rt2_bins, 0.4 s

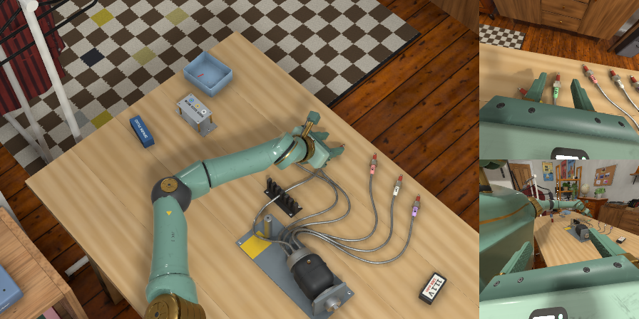R 379 -84 264, -26 96 -7, 94 27 19, 110. L 500 770 68, 62 47 -63, 60 -80 -1, 48. Base. Camera 307 -332 1806, -2 52 -85, 100 -3 -4

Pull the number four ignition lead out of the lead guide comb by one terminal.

0 128 128 128 128 128 128 0 136 133 103 128 128 128 143 128 128 128
